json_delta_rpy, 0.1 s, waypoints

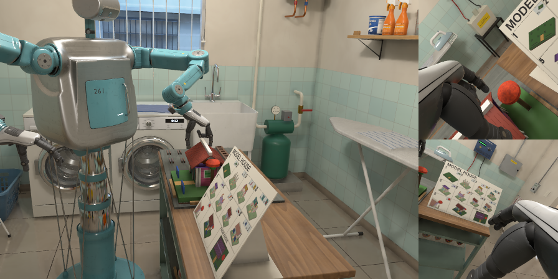R 337 -431 1080, 16 36 -92, 88 38 30, 96, tips 15 -12 123, 21 106 124, 4 106 125. L 479 145 1042, 1 0 -100, -81 -59 -1, 49, tips 15 -3 124, 15 -91 126, 6 -43 74. Base. Camera 1279 -980 1450, -53 80 -27, 83 56 4

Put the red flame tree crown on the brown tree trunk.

{"right": {"position": {"x": 0.7, "y": -0.2, "z": 0.3}, "thumb": {"thumb_x": 0.0, "thumb_y": 0.1, "thumb_z": 0.0}}, "left": {"position": {"x": -61.4, "y": -20.1, "z": 23.2}, "rotation": {"roll": 0.3, "pitch": 0.1, "yaw": 0.4}, "thumb": {"thumb_x": 0.1, "thumb_y": -0.1, "thumb_z": 0.0}, "index": {"index_x": 0.0, "index_y": -0.1, "index_z": 0.0}, "middle": {"middle_x": 0.0, "middle_y": -0.3, "middle_z": -0.3}}, "base": {"forward": 0.2, "left": 0.0, "turn_left": 0.0}}
